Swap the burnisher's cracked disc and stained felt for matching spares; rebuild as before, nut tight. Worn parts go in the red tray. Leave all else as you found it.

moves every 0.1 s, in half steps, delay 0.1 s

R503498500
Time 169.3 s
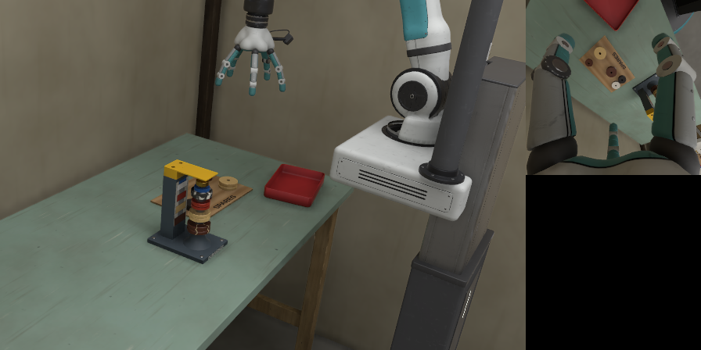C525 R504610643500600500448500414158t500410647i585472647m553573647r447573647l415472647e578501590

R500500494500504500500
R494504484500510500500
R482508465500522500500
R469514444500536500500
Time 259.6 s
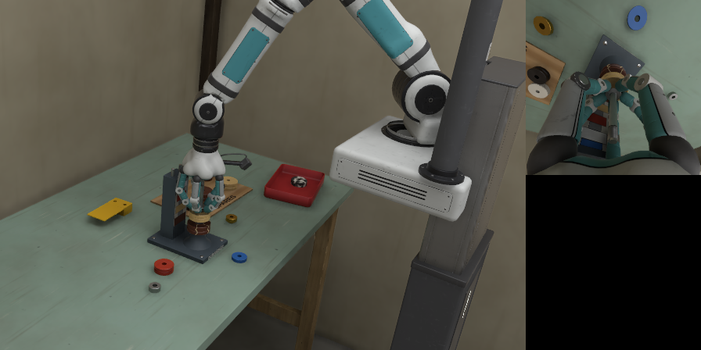C525 R482670569500600500425500434021t500480644i518494644m511514644r489515643l482494644e539522571

R503466500r502496498l506503497
R503440500
R503420500
R503410500
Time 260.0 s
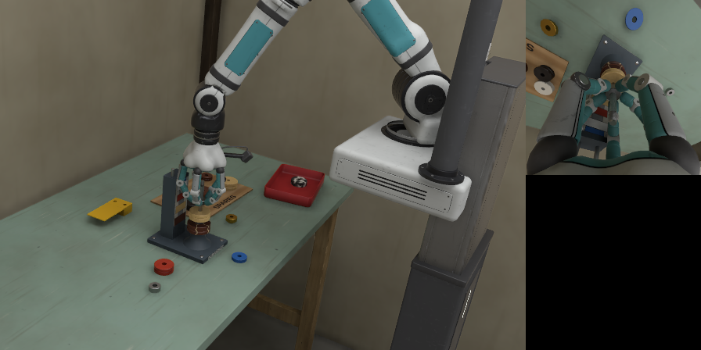C525 R482663569500600500424500435022t500480644i518494644m511515644r489515644l482494644e543518571

R503412497
R503426473500496500500
R503448444500492500500
R506482420500490500500
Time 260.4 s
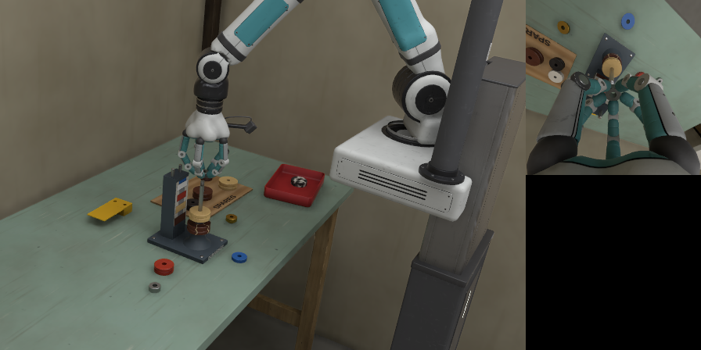C525 R482644566499600500425500434021t500480644i518494644m511515644r489515644l482494644e555510571

R505514410500490500500
R505542412
R504558421499496499500
R505568431i494503497
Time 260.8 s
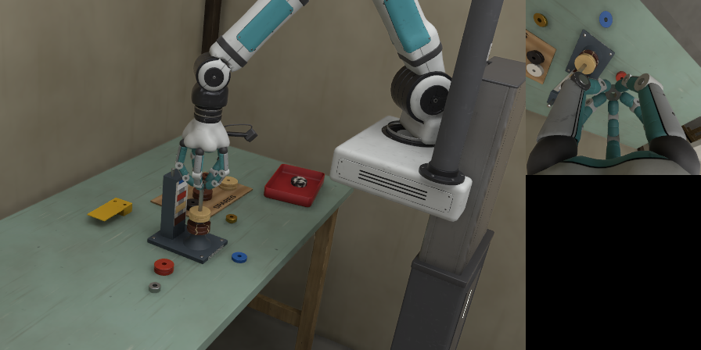C525 R483646548500600501429500430021t500480644i518494644m511515644r489515644l482494644e553511563

R505572434499500501500
R506576438
R506582444
R503586455
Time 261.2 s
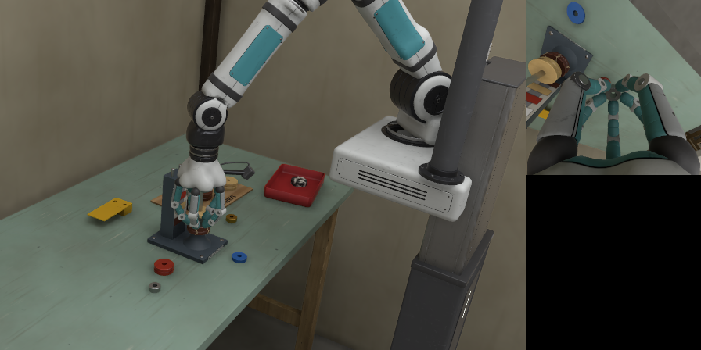C525 R483663533500600501430501429022t500480644i518494644m511515644r489515644l482494644e544520553

R503590465
R504590478
R503584489
R502566496
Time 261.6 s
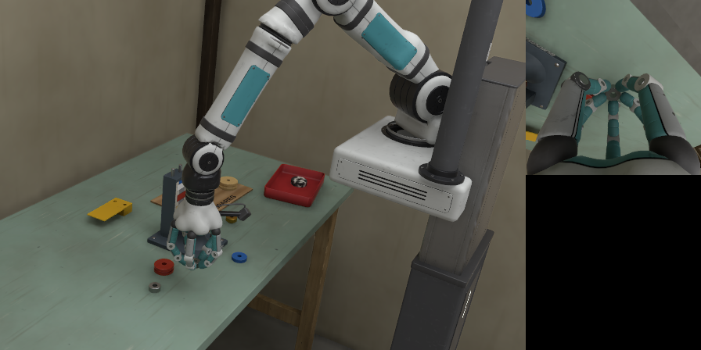C525 R484683524500600501430501429022t500480644i518494644m511515644r489515644l482494644e534534545

R503546500i494502497
R503526500
R503514500
hold
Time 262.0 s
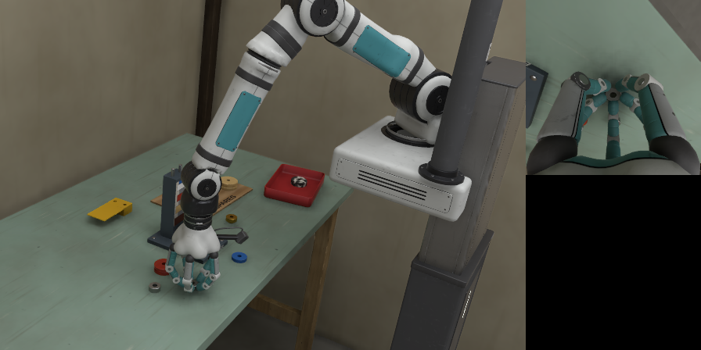C525 R484695524500600500430500429022t500480644i518494644m511515644r489515644l482494644e529542543

hold
hold
R501498501500502500500i497501499m499498499r501498499l503502499
R501498501500504500500t500501500i499500500m500499500r500499500l501500500
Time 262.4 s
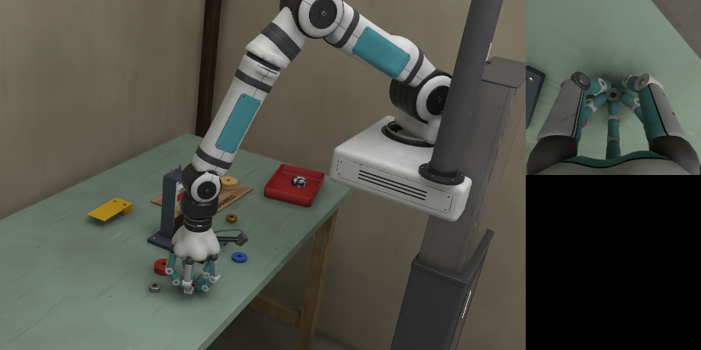C525 R484695524500600500430500429021t500480644i518494644m511515644r489515644l482494644e529543543

R504498502500506500500t500499500i501500500m500501500r500501500l499500500
R504496502500506500500m500501500r499501500
R503484500t500498500i501500500m501501500l499500500
R501466501t500498500i501500500m501501500r499501500l499500500
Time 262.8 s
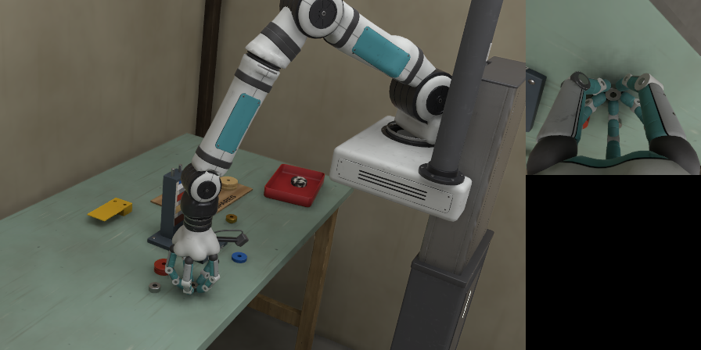C525 R484695524500600500427500432024t500479644i519494644m512516644r488516644l481493645e529543543

R503440503t500494500i505498500m504505500r497504500l494498500
R502420509t500489501i511496501m507509501r494509501l489497501
R502408517t500487502i514495502m508512502r492512502l486496502
R501404528500498500500t500490502m507510502r493510502
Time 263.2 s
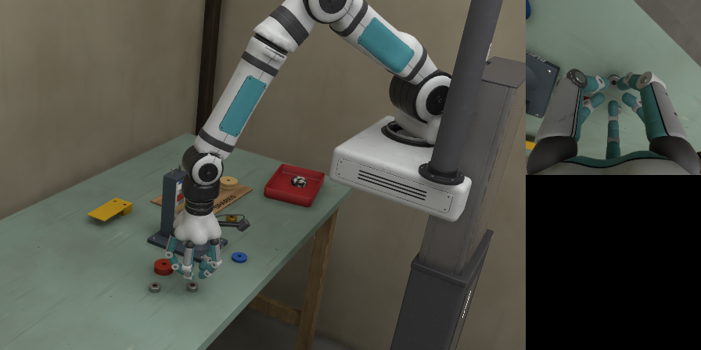C525 R484684525500600500427500432034t500474644i523492644m515520644r486519644l477492645e534534545

R501406540t500494501i507498501l493498501
R500410551500498500500i504499501r497503501
R501418561l498499500
R500424567501496499500
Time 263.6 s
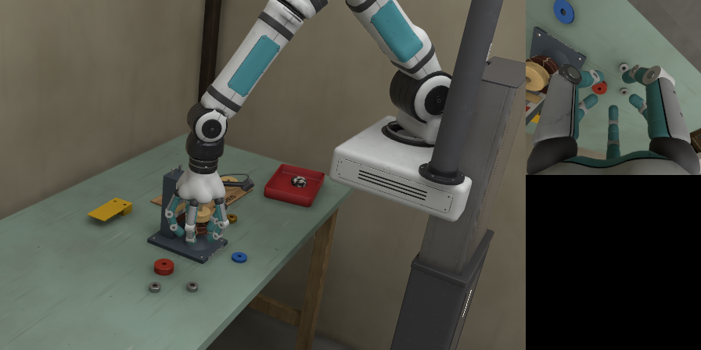C525 R483663533499600500428499431056t500464646i534489646m521529646r479529646l466489646e544520554

R500428572
R500434578500498500500r500501500
R499450586500498500500
R499470592
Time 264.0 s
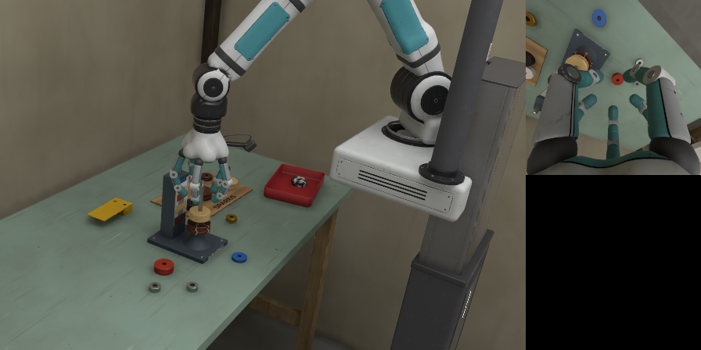C525 R483648549500600500429499430057t500463646i535489647m521529646r478529647l465489646e553511563

R498504588
R499536574
R500558543
R502570514m501501501
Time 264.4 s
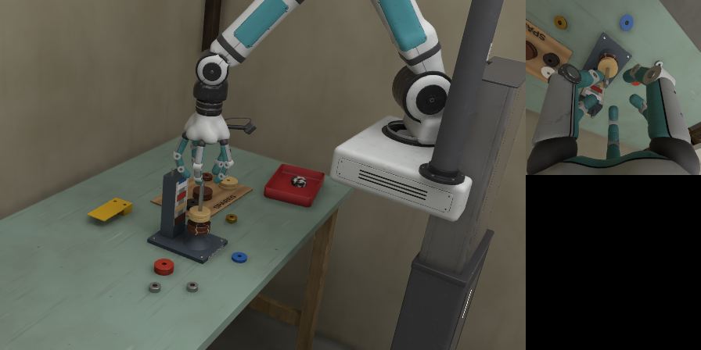C525 R482650568500600499429500429057t500463646i535489647m521529646r478530647l465488646e550513571

R503576500
R503574500
R503564500
R503554500
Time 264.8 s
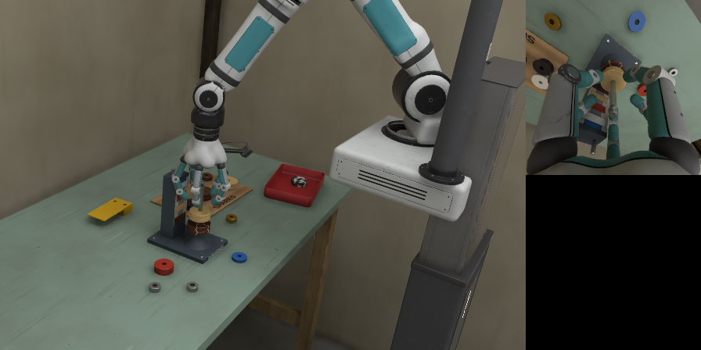C525 R482665569500600500429500429058t500463646i535489647m522530647r478530647l465488646e542519571

R503538500
R503522500
R503508500
hold
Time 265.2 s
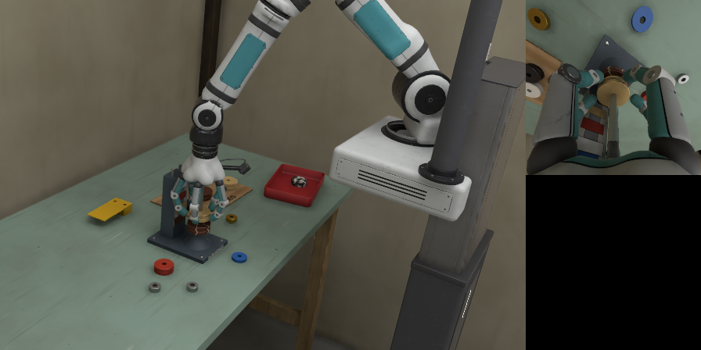C525 R482674569500600500429500429058t500463646i535489647m522530647r478530647l465488646e536524571

hold
R503496500500502500500t500501501i498501500m498498500r501499500l501501500
R501498501500504500500t500504501i495502500m496495500r503496500l505502500
R501498501500506500500t500508500i491503500m494493500r505493500l508503500
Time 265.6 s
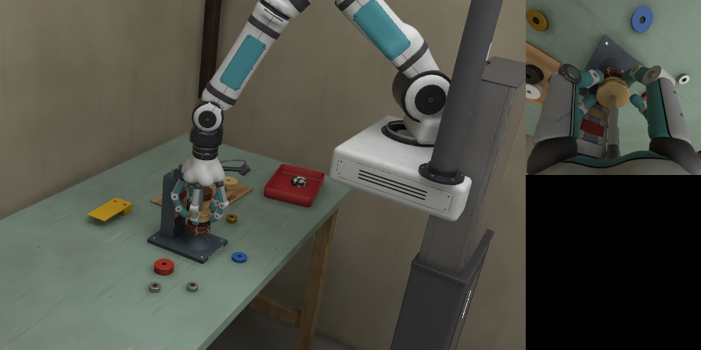C525 R482674569500600500429500430057t500463647i534489647m522530647r479530647l465489646e536525571

R503498500500506500500t500506500i495502500m496495500r503496500l506502500
R503498500500506500500t500506500i494502500m496495500r503495500l505501500
R504498502500506500500t500503499i496501498m497496498r502497499l504501499
R503498503500506500500t500506497i491503496m495492496r504492497l508502497
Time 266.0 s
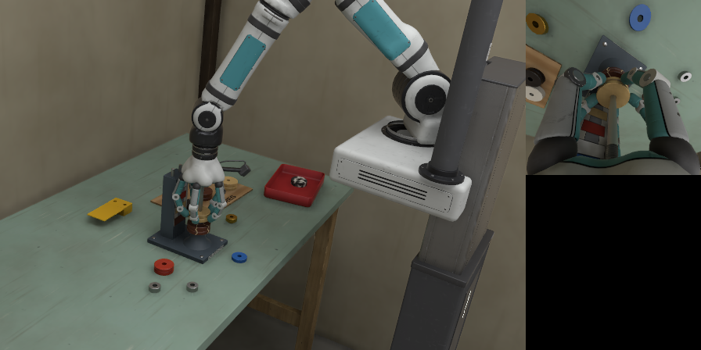C525 R482674569500600500426500433048t500468648i530490648m518526648r482527647l469490647e536525571

R501496501t500508496i489503495m494490494r505490495l510503495
R501488501499504501500
R503474503i490503496m494492496r504491496
R503450503r503492497
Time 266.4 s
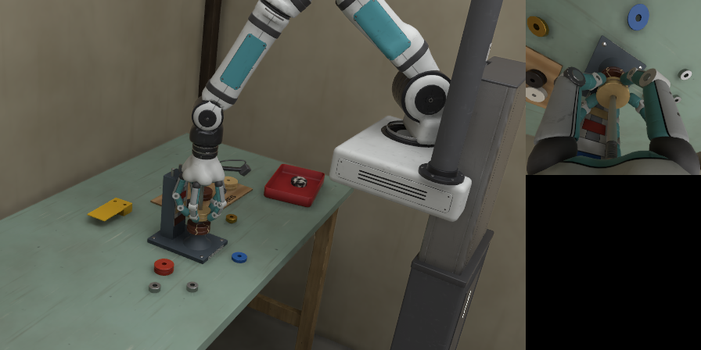C525 R482673569500600500424500435046t500468647i529490647m518524646r484526646l470491646e536524571

R501430501
R501420501t500507497r502491497
R501416501
R501418501
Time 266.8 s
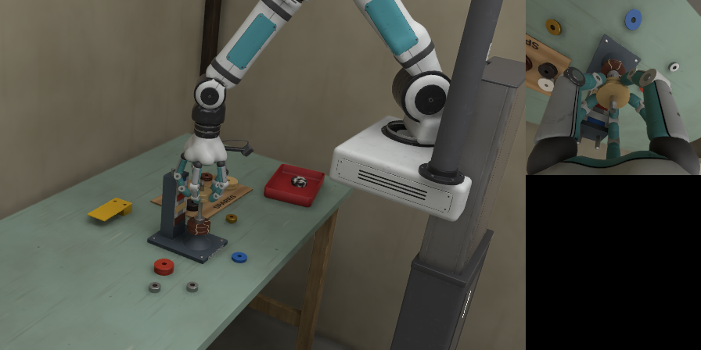C525 R482658569500600500424500435046t500468647i529491647m518525647r482525647l470490646e544517571

R508422503500500500500
R532432517500496500500
R558450534500492500500
R579482547500490500500
